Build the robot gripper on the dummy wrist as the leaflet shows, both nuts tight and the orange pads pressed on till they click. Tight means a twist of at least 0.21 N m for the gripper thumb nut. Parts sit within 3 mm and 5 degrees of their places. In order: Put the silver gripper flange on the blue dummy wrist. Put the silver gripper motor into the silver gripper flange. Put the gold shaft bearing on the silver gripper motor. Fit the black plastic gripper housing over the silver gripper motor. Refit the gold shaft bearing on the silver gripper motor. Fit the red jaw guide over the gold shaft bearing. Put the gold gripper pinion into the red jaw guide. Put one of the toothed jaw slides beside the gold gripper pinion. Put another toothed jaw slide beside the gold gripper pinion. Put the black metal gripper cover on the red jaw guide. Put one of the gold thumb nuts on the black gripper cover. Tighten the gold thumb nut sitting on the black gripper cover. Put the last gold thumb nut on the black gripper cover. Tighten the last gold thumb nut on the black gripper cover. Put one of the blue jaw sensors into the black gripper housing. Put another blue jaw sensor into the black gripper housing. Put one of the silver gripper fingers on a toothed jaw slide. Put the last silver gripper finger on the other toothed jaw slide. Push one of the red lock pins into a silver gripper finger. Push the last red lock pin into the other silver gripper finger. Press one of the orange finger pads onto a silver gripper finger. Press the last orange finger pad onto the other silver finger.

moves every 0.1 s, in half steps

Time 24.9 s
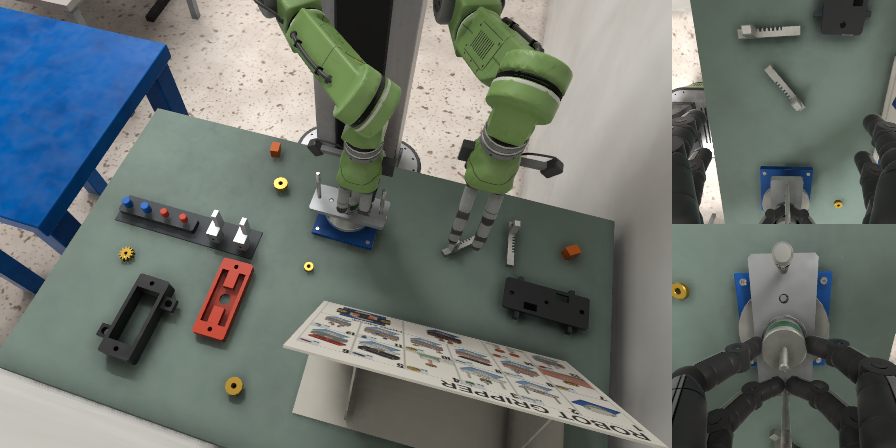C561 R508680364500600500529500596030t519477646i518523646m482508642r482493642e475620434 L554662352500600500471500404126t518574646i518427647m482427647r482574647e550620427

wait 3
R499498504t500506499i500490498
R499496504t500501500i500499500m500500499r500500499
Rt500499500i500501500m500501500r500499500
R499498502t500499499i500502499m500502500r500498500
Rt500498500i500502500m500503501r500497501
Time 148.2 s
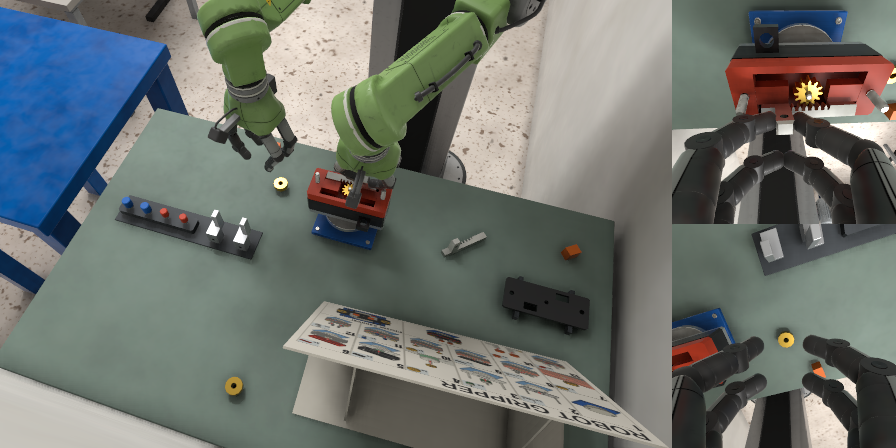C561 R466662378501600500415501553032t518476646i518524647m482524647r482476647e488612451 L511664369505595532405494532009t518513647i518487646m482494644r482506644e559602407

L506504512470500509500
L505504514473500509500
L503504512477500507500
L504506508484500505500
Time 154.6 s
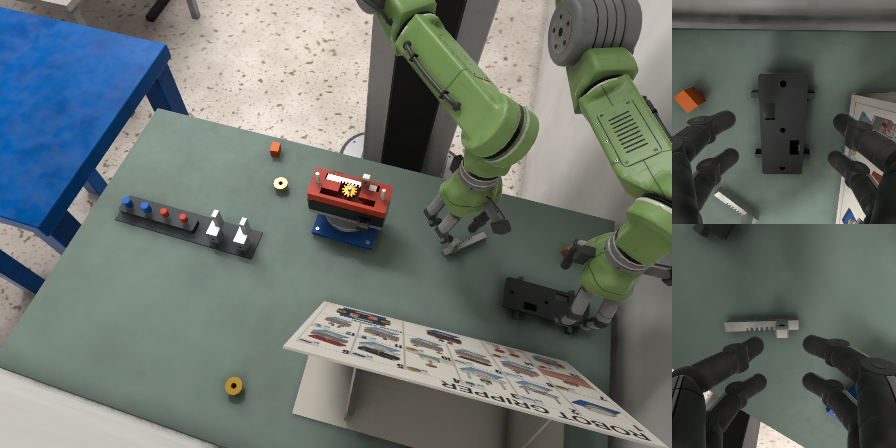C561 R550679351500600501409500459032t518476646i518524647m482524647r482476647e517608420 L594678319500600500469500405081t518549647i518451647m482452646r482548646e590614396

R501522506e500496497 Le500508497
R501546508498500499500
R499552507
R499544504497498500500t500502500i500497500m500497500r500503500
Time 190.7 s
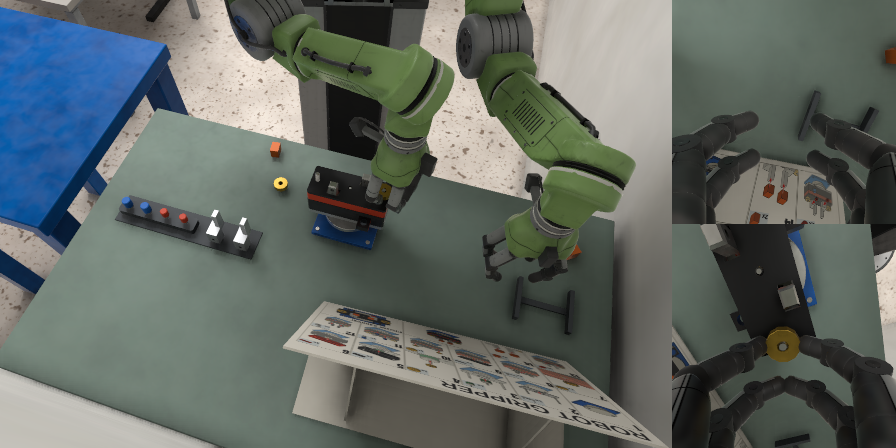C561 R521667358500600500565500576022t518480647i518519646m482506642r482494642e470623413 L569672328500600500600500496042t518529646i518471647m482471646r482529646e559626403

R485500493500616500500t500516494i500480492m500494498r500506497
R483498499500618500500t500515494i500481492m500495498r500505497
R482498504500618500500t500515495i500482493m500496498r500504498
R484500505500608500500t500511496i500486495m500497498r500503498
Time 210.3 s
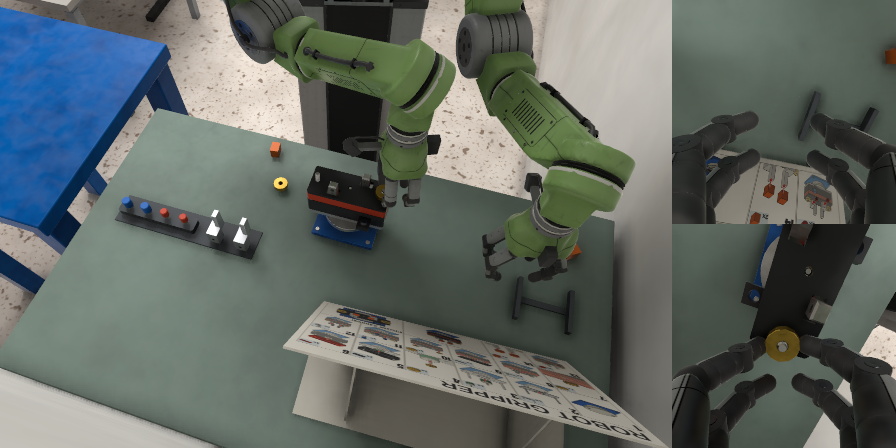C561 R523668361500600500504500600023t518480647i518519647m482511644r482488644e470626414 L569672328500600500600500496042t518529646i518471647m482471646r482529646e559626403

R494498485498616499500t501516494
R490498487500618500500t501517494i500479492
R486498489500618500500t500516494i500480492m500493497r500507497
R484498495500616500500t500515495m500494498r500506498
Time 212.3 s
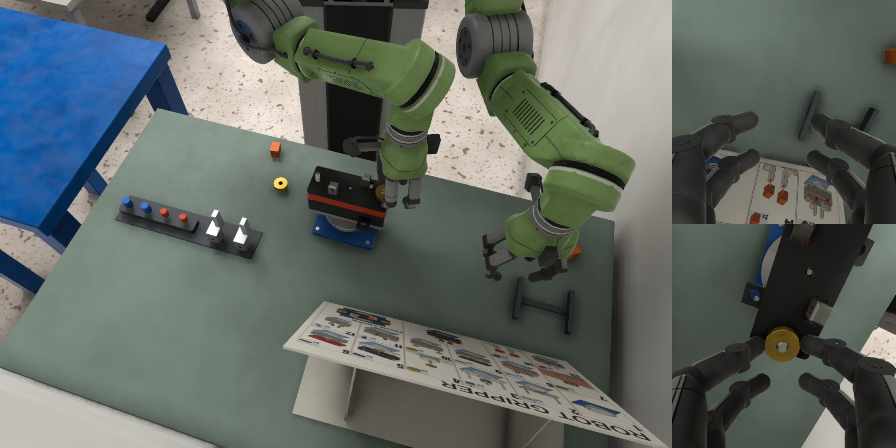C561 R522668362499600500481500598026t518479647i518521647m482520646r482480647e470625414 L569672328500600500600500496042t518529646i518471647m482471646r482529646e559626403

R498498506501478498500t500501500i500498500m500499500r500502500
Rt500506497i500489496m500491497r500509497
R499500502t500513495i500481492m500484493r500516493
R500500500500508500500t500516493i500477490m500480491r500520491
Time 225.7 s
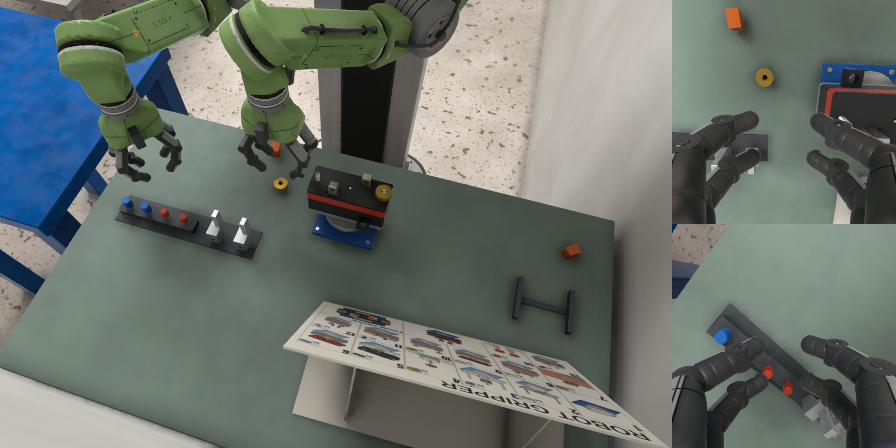C561 R414672379500600500588500548029t519477646i518522646m482522647r482477647e450625446 L472664375501600500596499472042t518529646i518471647m482471646r482529646e531625417

L457586545
L484598518
L499580504
L506554502
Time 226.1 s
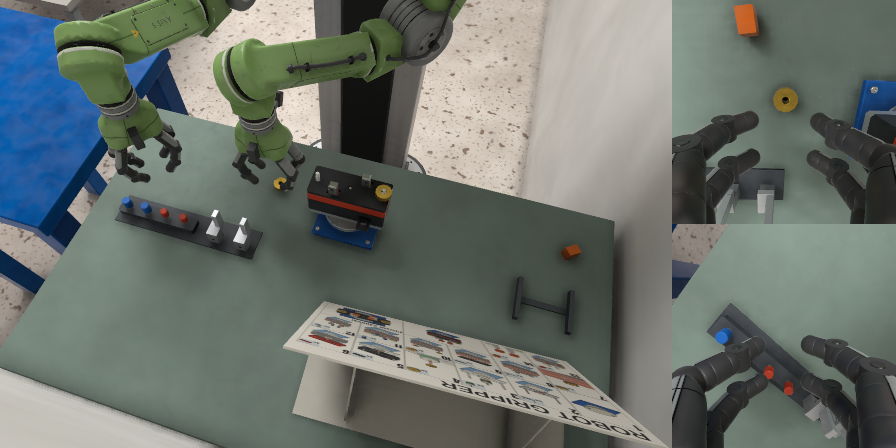C561 R414672379500600500588500548029t519477646i518522646m482522647r482477647e450625446 L467682379501600500596499472042t518529646i518471647m482471646r482529646e531631419

L506528502
hold
hold
hold
hold
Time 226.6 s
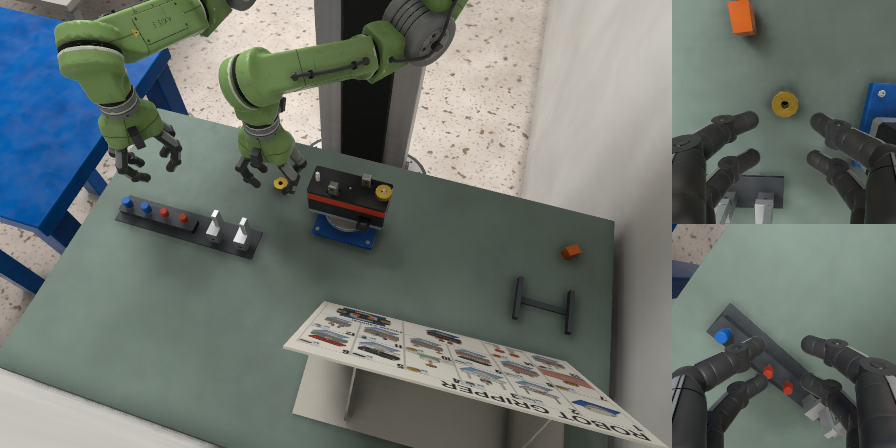C561 R414672379500600500588500547029t519477646i518522646m482522647r482477647e450625446 L467685379500600500596500472042t518529646i518471647m482471646r482529646e532632420

hold
L504500498
hold
hold
hold
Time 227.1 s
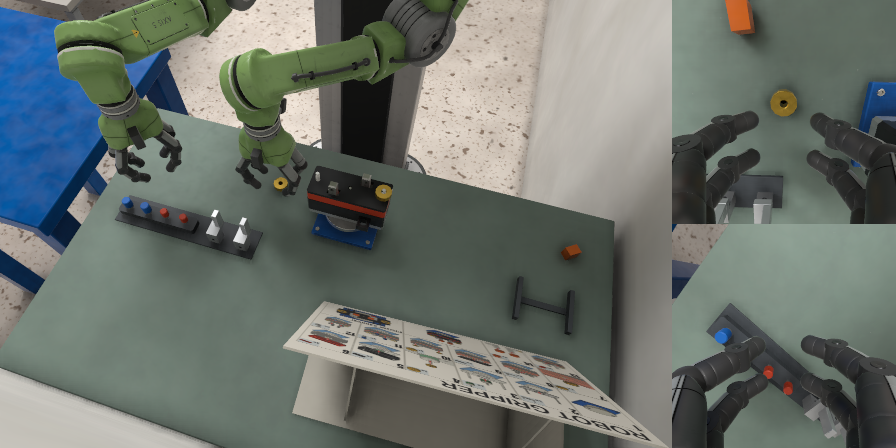C561 R414672379500600500588500548029t519477646i518522646m482522647r482477647e450625446 L468685379500600500596500472042t518529646i518471647m482471646r482529646e532632419

L503522502
L505542504499500502500
L505546504
L503540502t500498500i500503500m500502500r500498500
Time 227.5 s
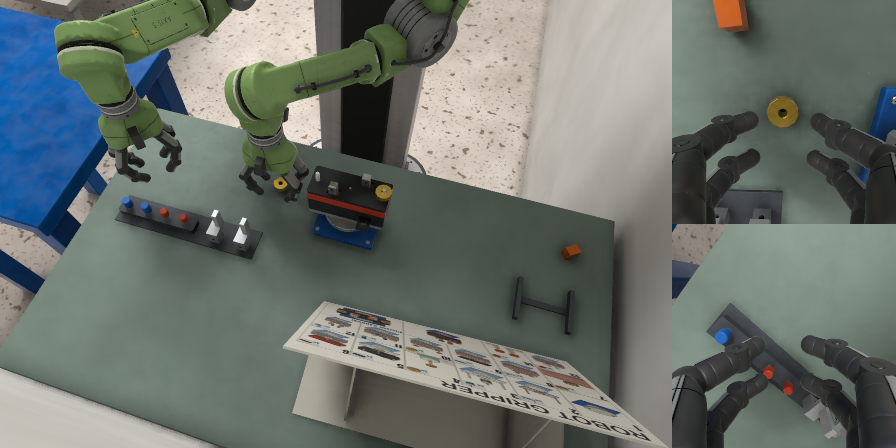C561 R414672379500600500588500548029t519477646i518522646m482522647r482477647e450625446 L468692379500600500596500472042t518529646i518471647m482471646r482529646e533633420

L503524502t500492500i500508500m500508500r500492500
L502508501t500489500i500512500m500511500r500489500
Lt500489500i500511500m500511500r500489500
Lt500499499i500504498m500503499r500497499
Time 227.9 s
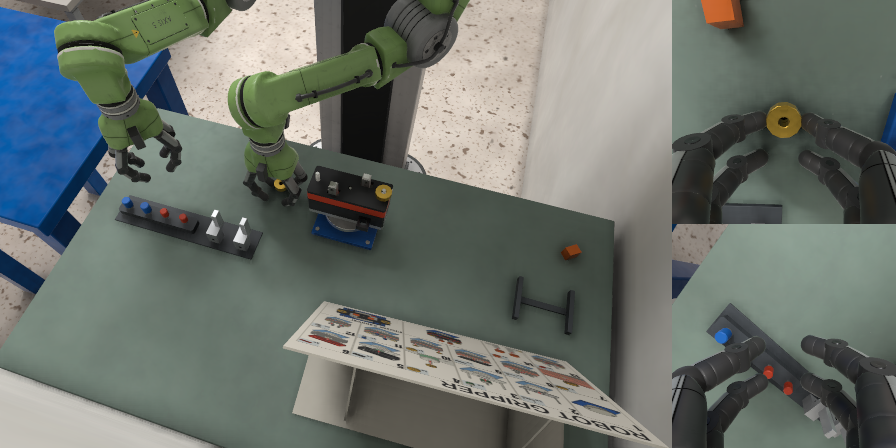C561 R414672379500600500588500548029t519477646i518522646m482522647r482477647e450625446 L468696379500600500596500472025t518520647i518479647m482480646r482520646e533634420

Lt500495498i500510496m500507497r500493497
Lt500489495i500518492m500514494r500486494
Lt500485494i500520492m500517493r500483493
Lt500483494i500522492m500515494r500485494
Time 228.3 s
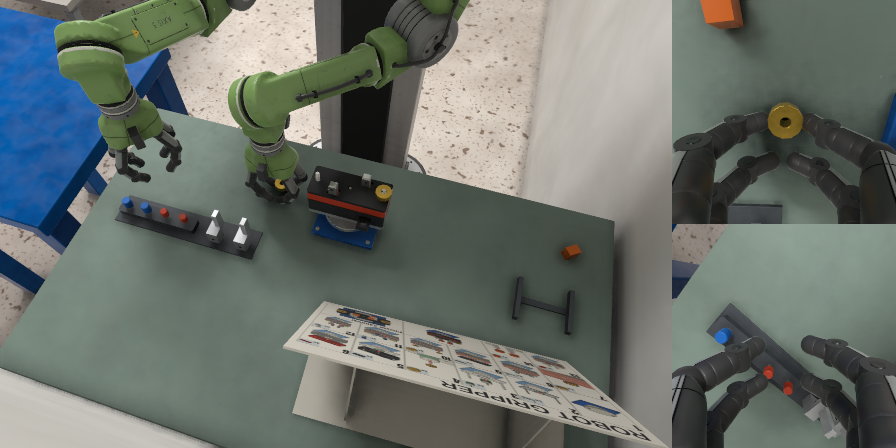C561 R414672379500600500588500548029t519477646i518522646m482522647r482477647e450625446 L468696379500600500596500472023t518520646i518481646m482493641r482507641e534634420

Lt500483494
hold
Li500523491
hold
hold
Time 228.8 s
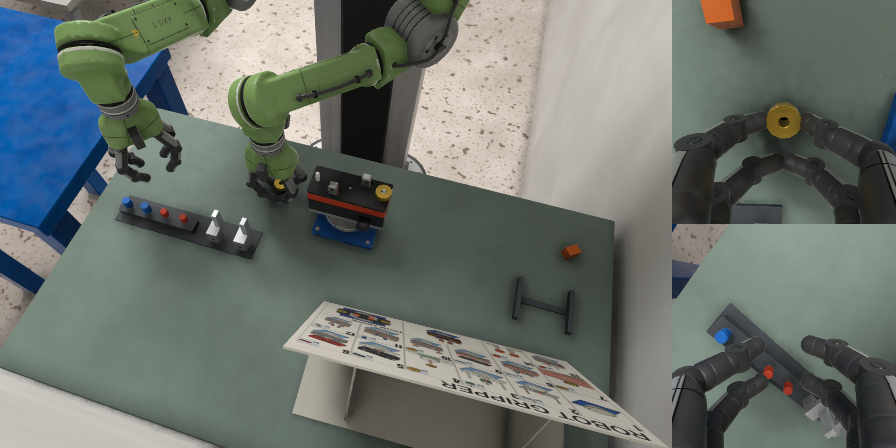C561 R414672379500600500588500548029t519477646i518522646m482522647r482477647e450625446 L468696379500600500596500472022t518519646i518480646m482494641r482506641e534634420

R482506496 L502478501500502500500
R457514490 L503452502500504500500
R434524484 L508426496500512500500
R419530480 L513404493500520500500
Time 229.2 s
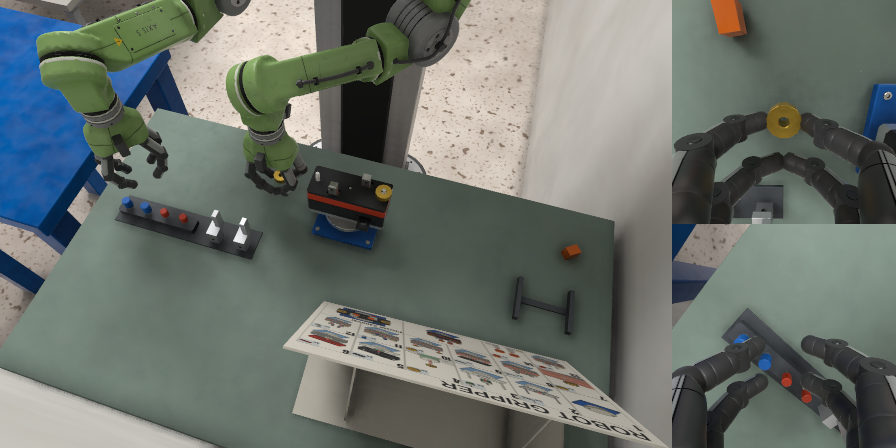C561 R405676376500600500588500548029t519477646i518522646m482522647r482477647e446625441 L469686379499600499594500467022t518519646i518480646m482494641r482506641e534633420

R431524482 L519386489501528498500
R453514489 L524382488501536498500
R478506496499500502500 L535398481501554498500
L545422474501570498500
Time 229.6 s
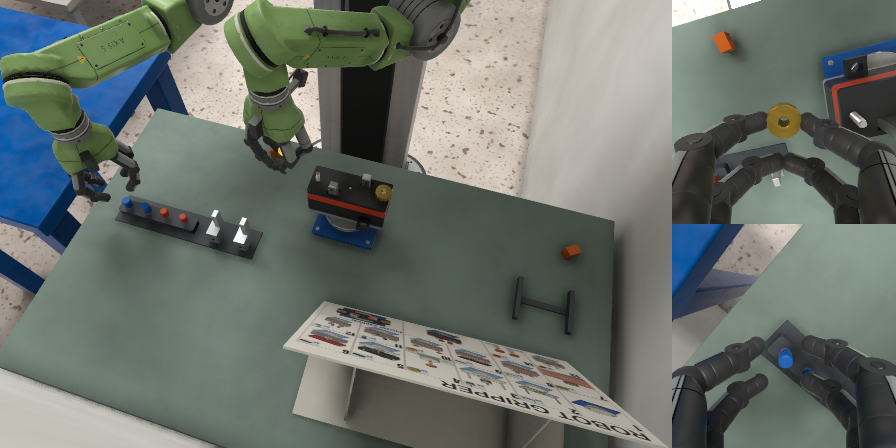C561 R394680373501600500588499548029t519477646i518522646m482522647r482477647e439624435 L474662375499600500581501441022t518519646i518480646m482494641r482506641e533626418

L552464472501576498500
L549500473500574497500
R502498501 L537514478498558499500
L524514486500538500500
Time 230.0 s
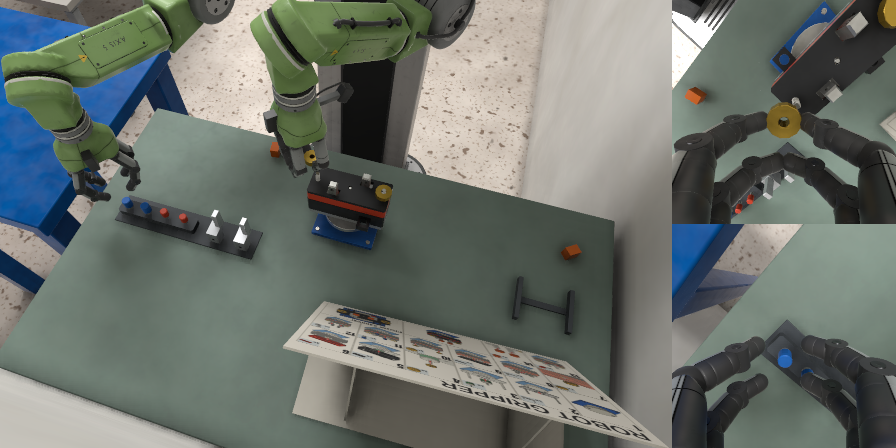C561 R394680373500600500588500548029t519477646i518522646m482522647r482477647e439624435 L483659370499600500540501408022t518519646i518480646m482494641r482506641e538622419

L513508493500520500500
L506502499498506499500
hold
hold
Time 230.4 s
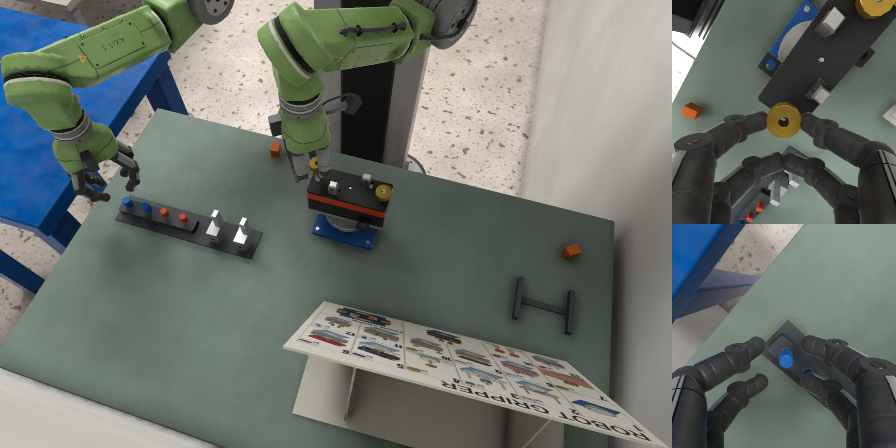C561 R394680373500600500588500548029t519477646i518522646m482522647r482477647e439624435 L485660369499600500532500405022t518519646i518480646m482494641r482506641e539622419

hold
hold
hold
R504498501
hold
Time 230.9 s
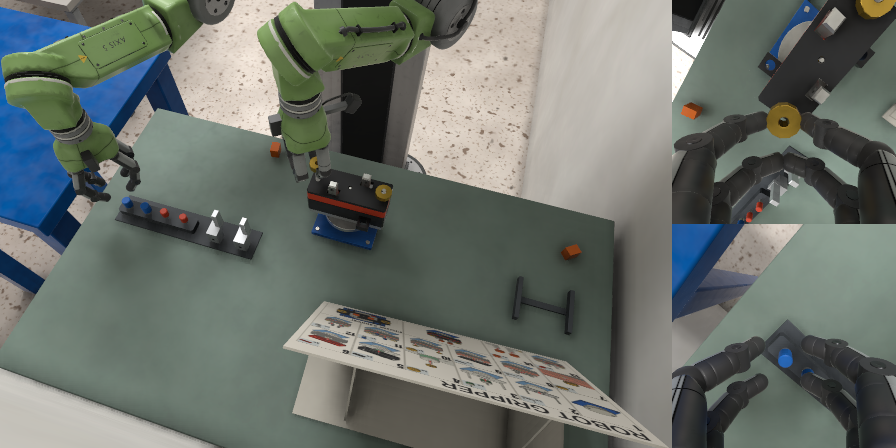C561 R394680373500600500588500548029t519477646i518522646m482522647r482477647e439624436 L485660369499600500532500405022t518519646i518480646m482494641r482506641e539622419

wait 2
L502500501
L500506500501500498500
L500508500
L500508500
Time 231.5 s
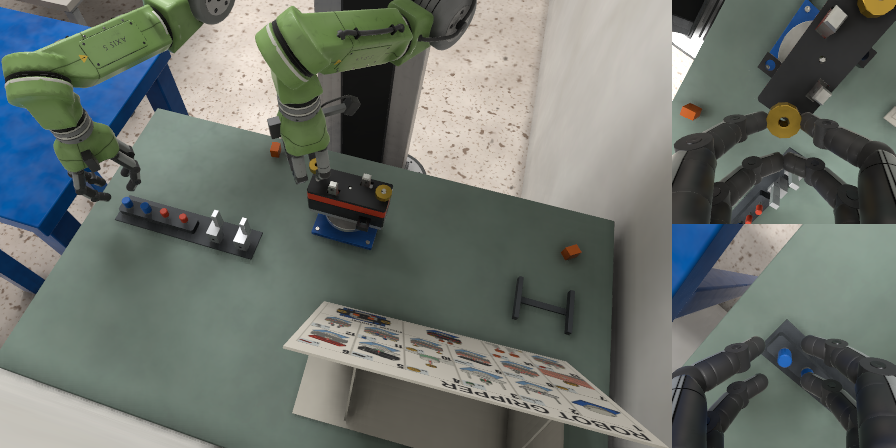C561 R394680373500600500588500548029t519477646i518522646m482522647r482477647e439624436 L485662369500600501532501405022t518519646i518480646m482494641r482506641e538623419

L500508500
L502508501500500500500
L502508501
L502508501
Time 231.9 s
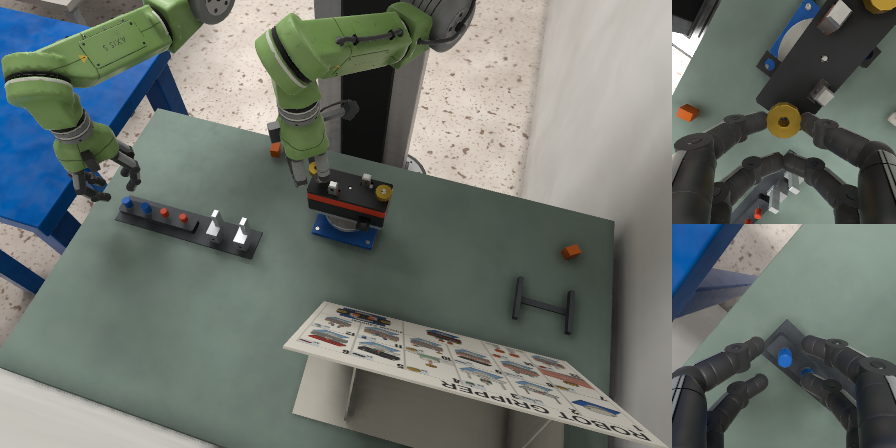C561 R394680373500600500588500548029t519477646i518522646m482522647r482477647e439624436 L484664368500600501532501405022t518519646i518480646m482494641r482506641e538624418

L504510501
L503510502
L502508501
L502508501
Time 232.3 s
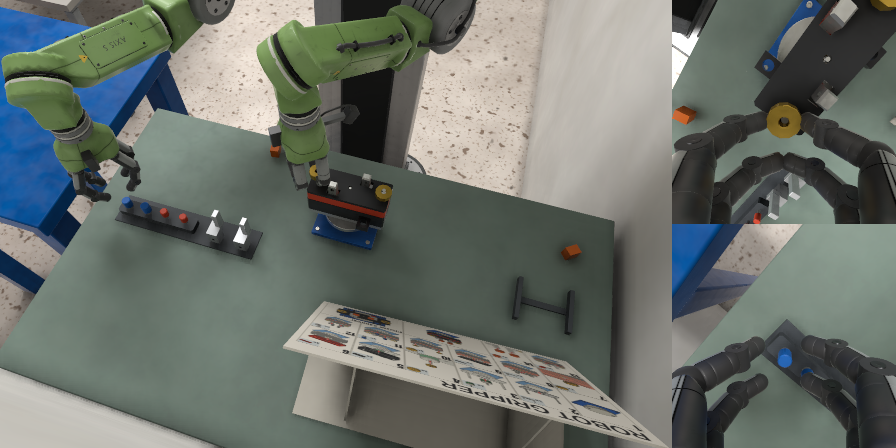C561 R394680373500600500588500548029t519477646i518522646m482522647r482477647e439624436 L484666368500600501532501405022t518519646i518480646m482494641r482506641e538625419

L502506501
hold
hold
L501500511500548500500
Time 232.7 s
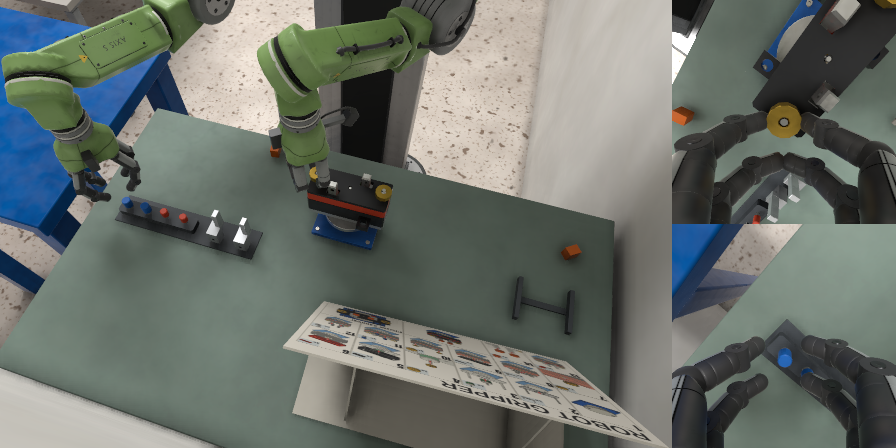C561 R394680373500600500588500548029t519477646i518522646m482522647r482477647e439624436 L484667368500600501532501405022t518519646i518481646m482494641r482506641e538625419

L501500518500598500500
L504500521500616500500
L510500520500616500500
L514500518500616500500
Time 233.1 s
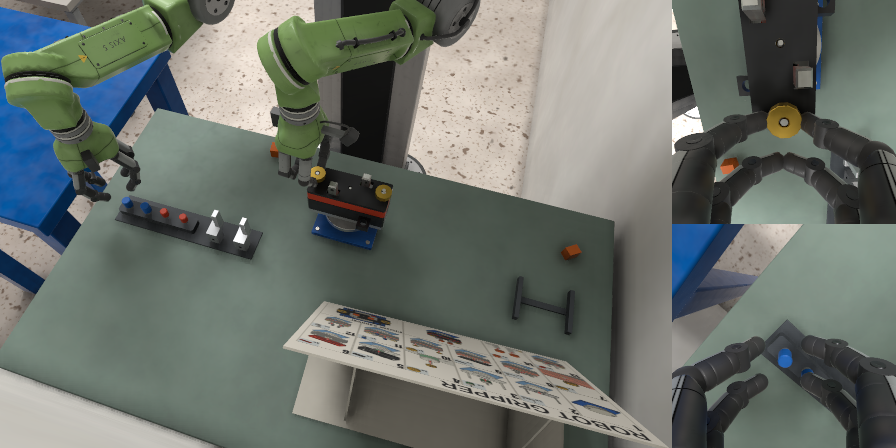C561 R394680373500600500588500548029t519477646i518522646m482522647r482477647e439624436 L485667372501600500454501411022t519519646i518481646m482494641r482506641e541623422

L516500515500618500500
L520500510500616500500
L521500506500616500500
L522498502500616500500
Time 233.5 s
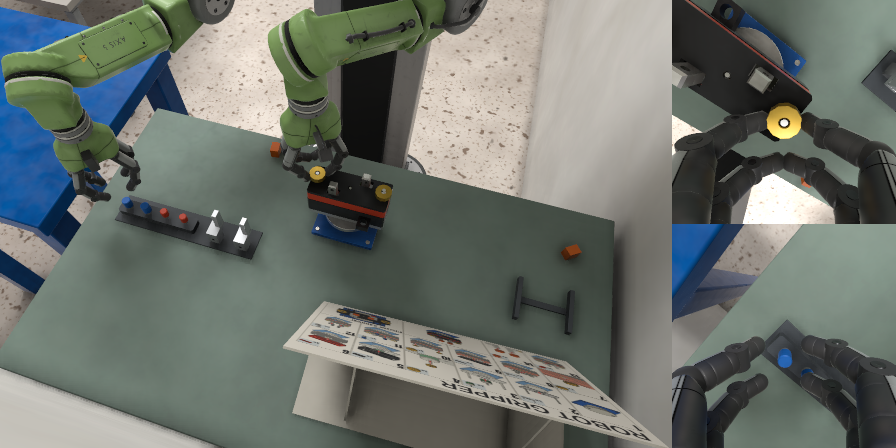C561 R394680373500600500588500548029t519477646i518522646m482522647r482477647e439624436 L488667375501600499402501481022t518519646i518481646m482494641r482506641e544620425

L521498499500608500500t500488496i500518494m500506498r500494498
L512496497500566500500t500496498i500506498m500502499r500498499
L502494497502514501500t500500499i500499500m500499500r500501500
L493494499502454501500t500501500i500499500m500499500r500501500
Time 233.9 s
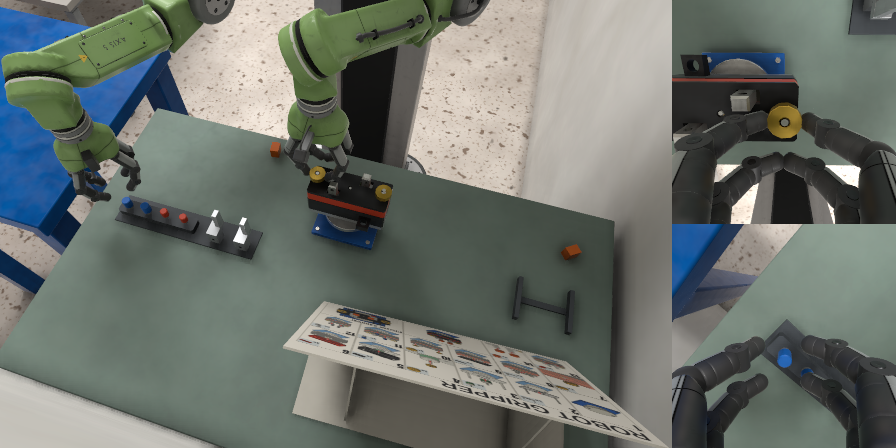C561 R394680373500600500588500548029t519477646i518522646m482522647r482477647e439624435 L490667374500600500405500530024t518520646i518480647m482493641r482507641e546617426

L487496500500406500500t500501500i500498500m500498500r500502500
L484498501500386500500t500502500i500498500m500498500r500502500
L484500498500384500500t500504500i500495500m500492501r500508501
L486500495500384500500t500505500i500496500m500488503r500512503
